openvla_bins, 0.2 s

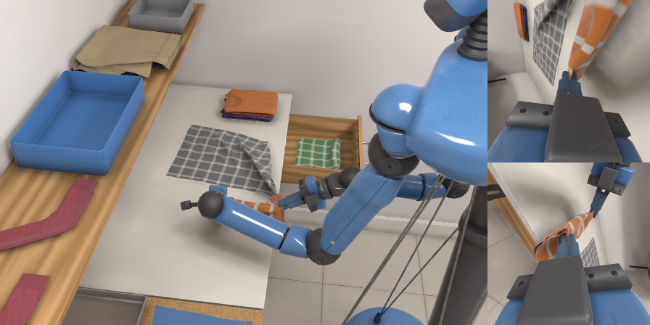R 119 129 1802, -89 36 27, -44 -83 -35, 3. L -70 115 1822, 8 0 100, -8 100 0, 4. Base. Camera 2083, 2 -79 -62

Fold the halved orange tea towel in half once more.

128 129 127 128 128 128 0 128 128 128 128 128 128 0 128 128 128
